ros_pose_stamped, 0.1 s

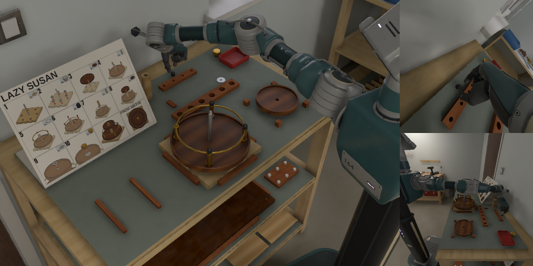R 231 -805 64, 0 0 -100, -83 -55 0, 14, tips 15 26 124, 16 67 125, 6 44 74, -10 40 66, -21 39 60. Base. Camera 773 457 1066, -33 -63 -70, -89 46 0
pose: {position: {x: 0.2308, y: -0.8049, z: 0.0638}, orientation: {x: -0.881, y: 0.474, z: 0.000, w: 0.002}}
gripper: {position: 0.0139}
thumb: {thumb_x: 0.0151, thumb_y: 0.0264, thumb_z: 0.1242}
index: {index_x: 0.0156, index_y: 0.0670, index_z: 0.1255}
middle: {middle_x: 0.0063, middle_y: 0.0436, middle_z: 0.0744}
ring: {ring_x: -0.0097, ring_y: 0.0403, ring_z: 0.0658}
little: {little_x: -0.0209, little_y: 0.0387, little_z: 0.0600}
base: {forward: 0.0000, left: 0.0000, turn_left: 0.000}

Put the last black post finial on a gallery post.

pose: {position: {x: 0.2282, y: -0.8150, z: 0.0553}, orientation: {x: -0.867, y: 0.498, z: -0.003, w: -0.001}}
gripper: {position: 0.0140}
thumb: {thumb_x: 0.0152, thumb_y: 0.0267, thumb_z: 0.1243}
index: {index_x: 0.0154, index_y: 0.0668, index_z: 0.1255}
middle: {middle_x: 0.0062, middle_y: 0.0435, middle_z: 0.0744}
ring: {ring_x: -0.0098, ring_y: 0.0402, ring_z: 0.0652}
little: {little_x: -0.0206, little_y: 0.0386, little_z: 0.0600}
base: {forward: 0.0001, left: 0.0001, turn_left: 0.000}
